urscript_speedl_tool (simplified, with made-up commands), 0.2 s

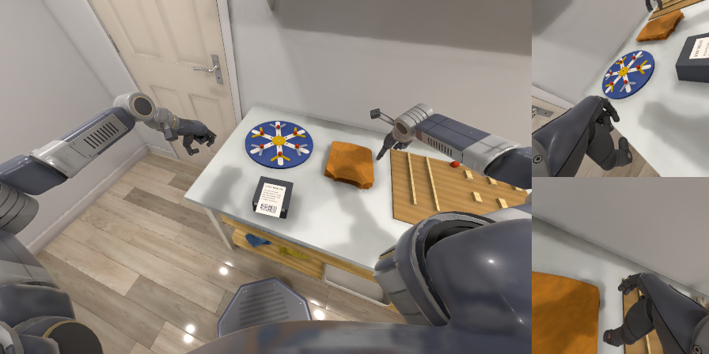R 469 502 505, 0 100 0, 69 0 73, 77, tips 15 1 124, 23 93 125, 6 93 126, -10 40 66, -21 39 60. L -225 452 461, 0 100 0, -74 0 -67, 18, tips 17 -24 106, 17 -70 108, 6 -44 74, -10 -40 66, -21 -39 60. Base. Head -12 53. Camera 584, 0 80 60, 100 0 0

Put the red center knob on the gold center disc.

right: speedl(in_tool([-0.200, 0.095, -0.005, -0.02, -0.03, 0.15]), a=5)
right: rq_move(51)
right: set_thumb([0.000, 0.000, 0.000])
right: set_index([0.000, 0.000, 0.000])
right: set_middle([0.000, 0.000, 0.000])
right: set_ring([0.000, 0.000, 0.000])
right: set_little([0.000, 0.000, 0.000])
left: speedl(in_tool([0.000, 0.000, 0.000, 0.00, 0.00, 0.00]), a=5)
left: rq_move(207)
left: set_thumb([0.000, 0.000, 0.000])
left: set_index([0.000, 0.000, 0.000])
left: set_middle([0.000, 0.000, 0.000])
left: set_ring([0.000, 0.000, 0.000])
left: set_little([0.000, 0.000, 0.000])
set_base([0.000, 0.000, 0.00])
set_head([0.00, 0.00])
